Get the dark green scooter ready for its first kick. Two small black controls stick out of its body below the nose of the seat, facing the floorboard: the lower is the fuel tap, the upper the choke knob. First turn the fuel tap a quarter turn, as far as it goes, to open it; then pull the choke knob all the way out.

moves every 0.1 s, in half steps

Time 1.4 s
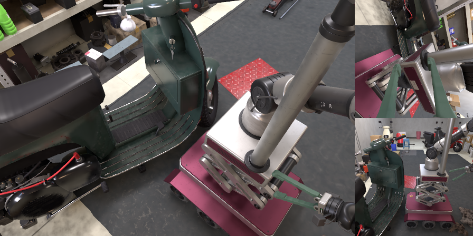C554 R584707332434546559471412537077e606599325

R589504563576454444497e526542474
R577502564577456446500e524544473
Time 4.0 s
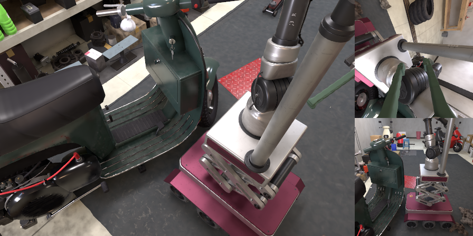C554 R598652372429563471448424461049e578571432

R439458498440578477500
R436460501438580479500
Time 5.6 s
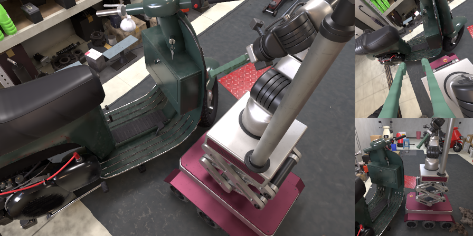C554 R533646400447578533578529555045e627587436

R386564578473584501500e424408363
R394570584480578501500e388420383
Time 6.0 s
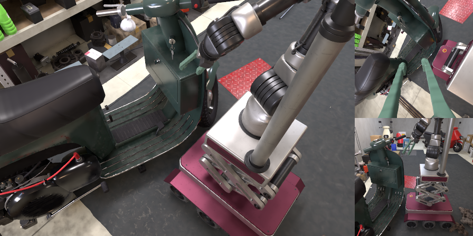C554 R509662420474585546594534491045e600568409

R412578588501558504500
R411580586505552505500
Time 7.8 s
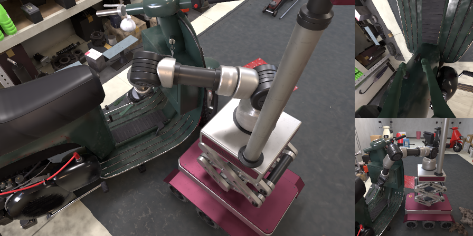C554 R420773460440578517551553432045e478649402

R461590500480498543500
R482554496488500526500
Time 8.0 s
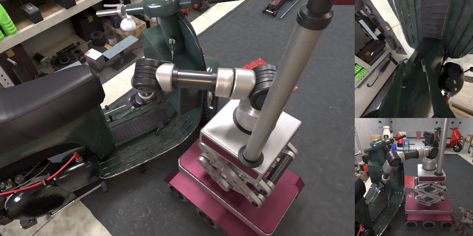C554 R414784460427568510542556428045e477663409

R497528495493498512500
R503512495497498505500
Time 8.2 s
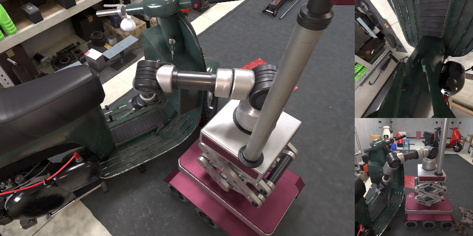C554 R414785460425566509541556428045e478667411

R503506497
hold
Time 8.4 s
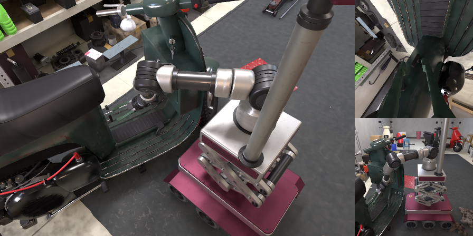C554 R414786460425566508541556428045e478668412

hold
hold
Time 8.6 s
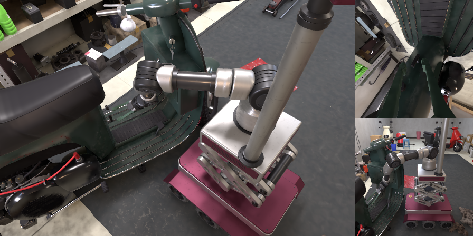C554 R414786460425566508541556428045e478668412

hold
R503502497
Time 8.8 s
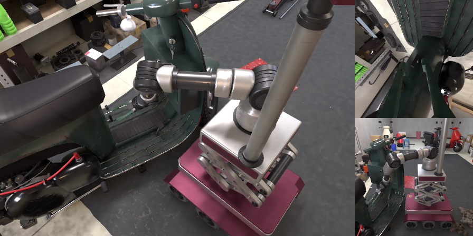C554 R414786460425566508541556428045e478668412

R505502497
R503502497
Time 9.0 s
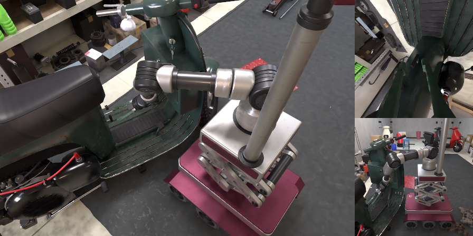C554 R414786460425566508541556428045e478668412

R501502498
hold
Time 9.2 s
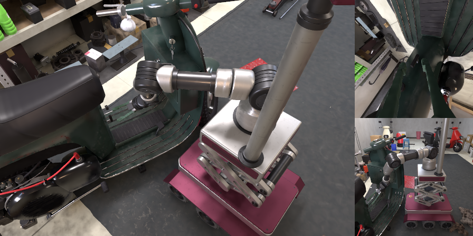C554 R414786460425566508541556428045e478668412

hold
R486510493
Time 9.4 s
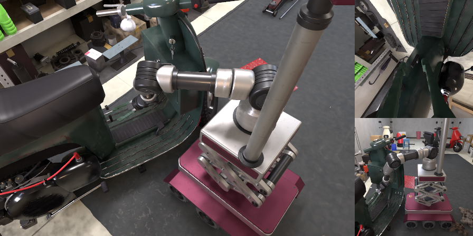C554 R414786460425566508541556428045e478668412

R461522488
R455526485
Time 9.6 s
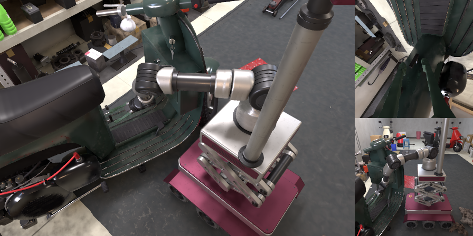C554 R408789458425566508541556428045e478671412

R463522487
R482514486
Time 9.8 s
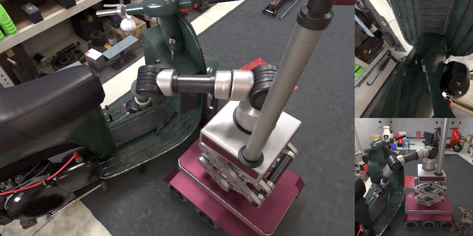C554 R405791457425566508541556428045e478674411

R501510481502500501500
R514508475506502500500
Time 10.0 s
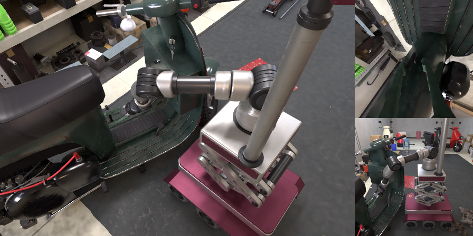C554 R405792456425565509540557428046e478675410

R520512468508502500500
R522518465508502500500
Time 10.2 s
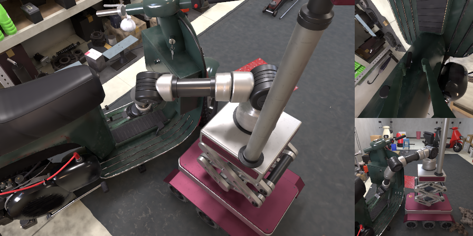C554 R407792453425565512539559430045e477675405

R519522470509502502500
R516526475511502501500
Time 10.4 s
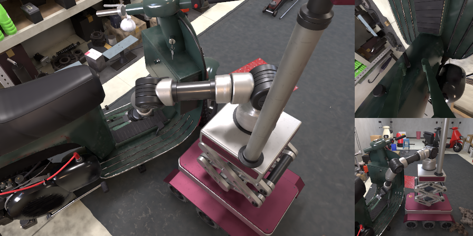C554 R409795450424563515538562431046e477677400

R515528477510502499500e505544465
R512528482508502500500e506544478
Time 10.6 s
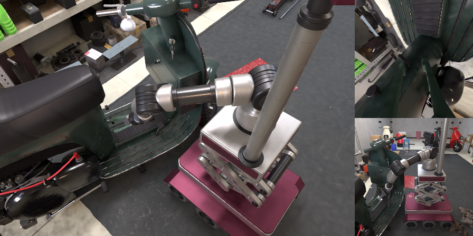C554 R410797448425563518538564433045e478680395

R509528489506502500500
R507520496504502501500
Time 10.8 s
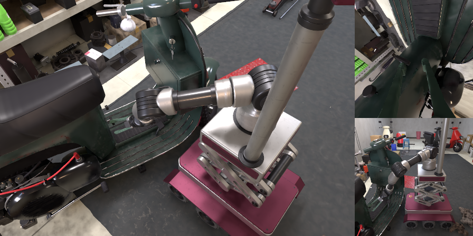C554 R410798448424561520536567435047e478683393

hold
hold
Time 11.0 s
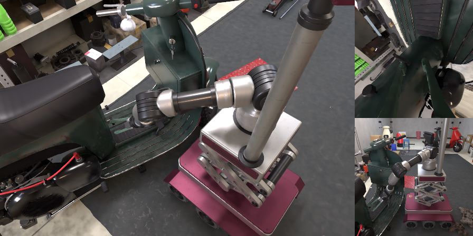C554 R410798447423561521536568436047e478684391

R515494502493498498500
R522468511489498497500
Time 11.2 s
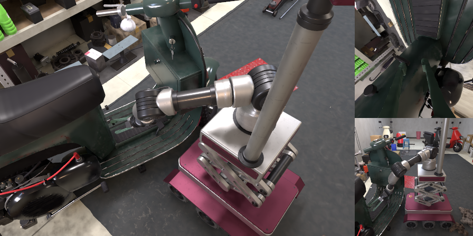C554 R412797448424562519537566434045e478683392

R520438530485496498500
R518420543485494498500
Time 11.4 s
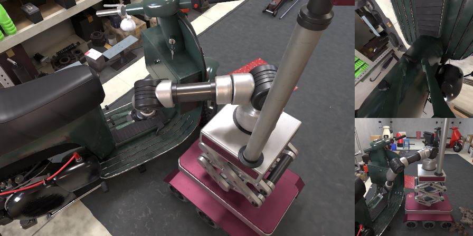C554 R413790452424563515538562432045e477676397

R510418553485494500500
R502420553484494500500
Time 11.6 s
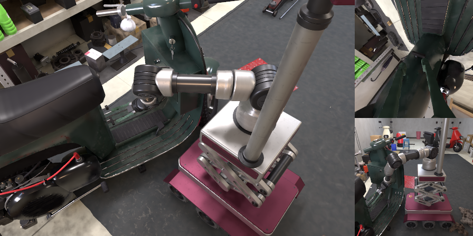C554 R414783456424564512539560430045e477667405

R492434546484494500500e513450577
R486450533487496499500
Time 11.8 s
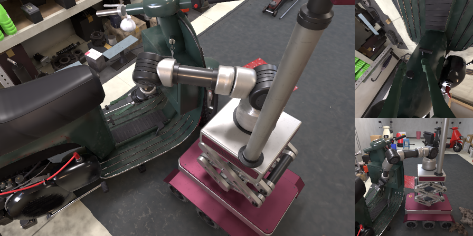C554 R413775462423564506540555427045e478660412

R490474515
R495490503498498501500
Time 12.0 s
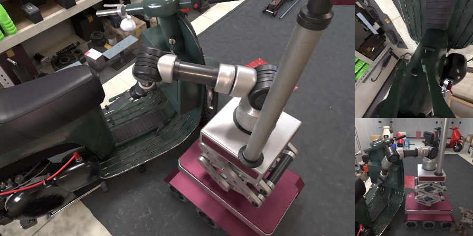C554 R412772464424565504541553426045e479657415

hold
hold
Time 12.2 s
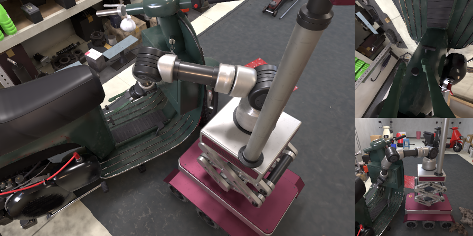C554 R412771464424564503542553426045e479657416

R479504485
R458506476500500500495
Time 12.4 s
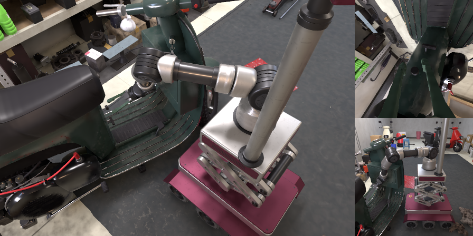C554 R408772462424564503542553426045e479657415

R458506474
R470504481500500500500
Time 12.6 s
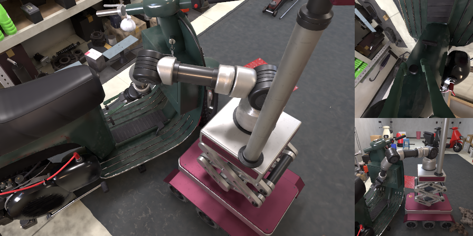C554 R404772460424565503542553426040e478658414

R484502488
hold
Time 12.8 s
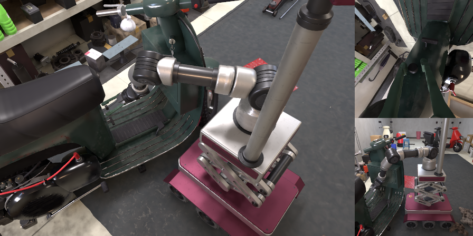C554 R402772459424565503542553426040e478658413

hold
R504500499500500500460
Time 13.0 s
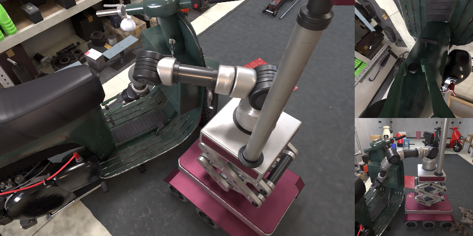C554 R403772459424565503542553426040e478658413

hold
hold
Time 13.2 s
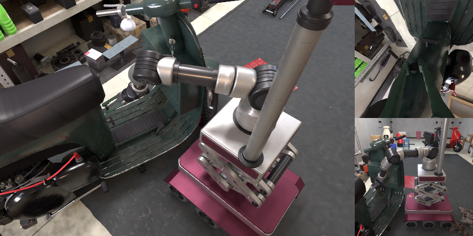C554 R402772460424564504541553426023e478658413

hold
hold
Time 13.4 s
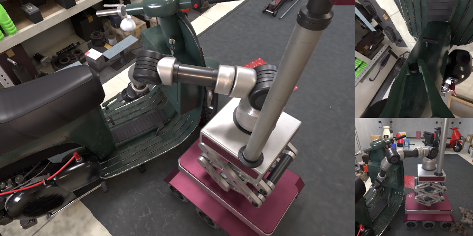C554 R402772460424564504542553426021e478658413

R514504498
R524504506
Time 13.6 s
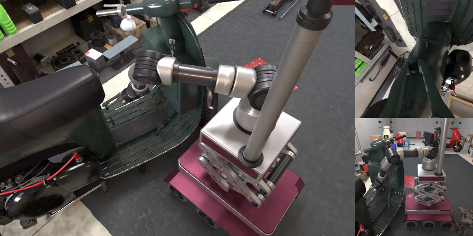C554 R403772460424564504542553426021e478658413

R534504511
R536504511
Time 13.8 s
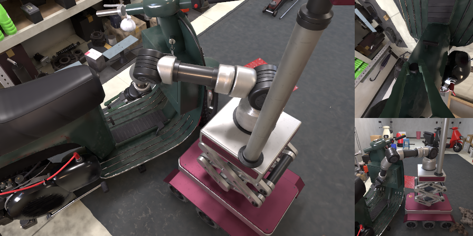C554 R406772462423564503542553426021e479658414

R531504508
R526504505
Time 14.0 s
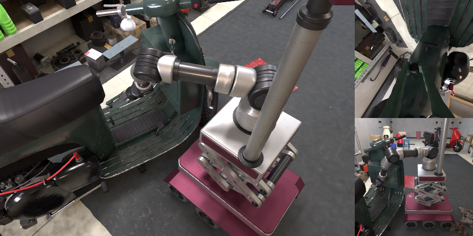C554 R407772463423564503542553426022e479658415

R521504503
hold
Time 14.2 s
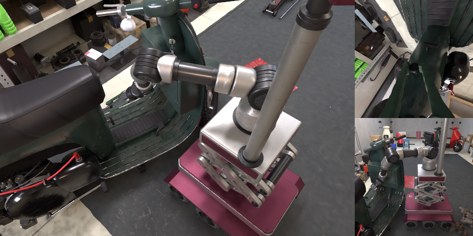C554 R407772463423564503542553426021e479657416

hold
R521504503499500498530
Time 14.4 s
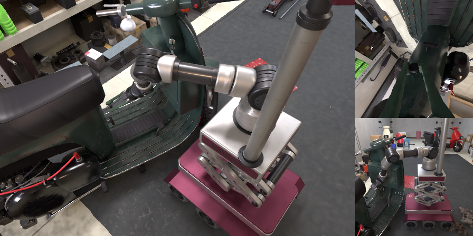C554 R407772463423564503542553426021e479657416

hold
hold
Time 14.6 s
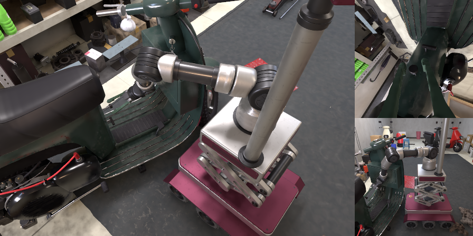C554 R410772463424565503542553426052e479657416

hold
R509492494
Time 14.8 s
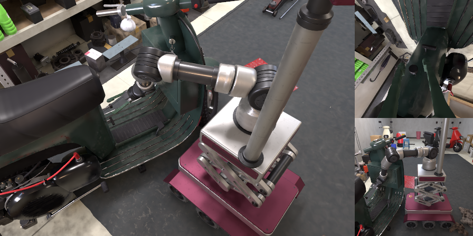C554 R410772463424565503542553426052e479657416

R522474488e500488492
R532458479502502501512e499474482
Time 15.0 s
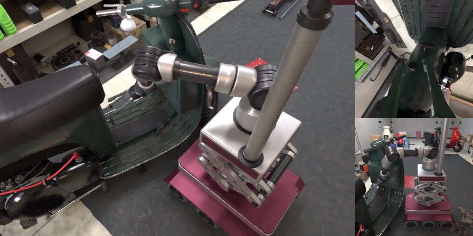C554 R412770462424565503542553426052e479655414

R542450470504502501500e501458475
R547450460506502498529
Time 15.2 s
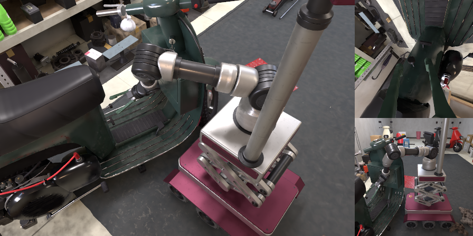C554 R417763458424564505541554427068e479649410

R548454456508502498500
R544464457510504497518
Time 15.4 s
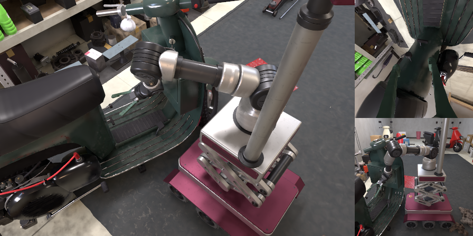C554 R423758454424565508541556428086e480643405

R537474461508504498500
R526484472506502498500
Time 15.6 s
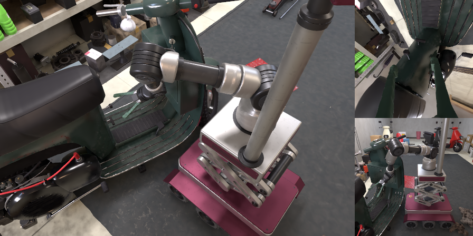C554 R426756450425565511540558429096e480639399

R511494487
R503500495
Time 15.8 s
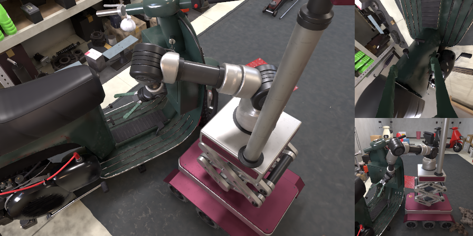C554 R427755449425565512540559429096e480638396

hold
hold
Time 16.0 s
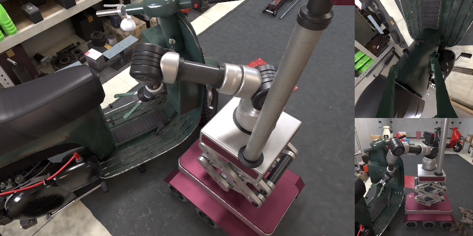C554 R427755449425565512540558429096e480638397

hold
hold
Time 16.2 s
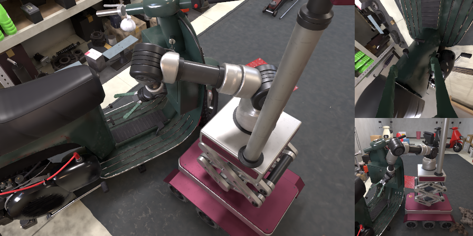C554 R427755449425565511540558429096e480638397

hold
hold
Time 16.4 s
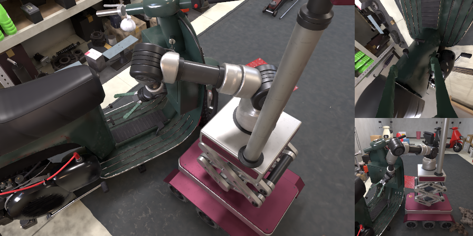C554 R427755449425565511540558429096e480638397

hold
hold
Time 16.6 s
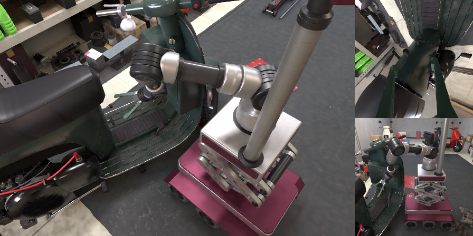C554 R427755449425565511540558429096e480638397

hold
hold
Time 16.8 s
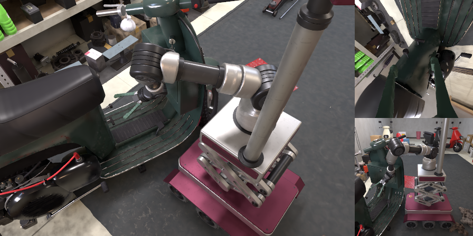C554 R427755449425565511540558429096e480638397

done
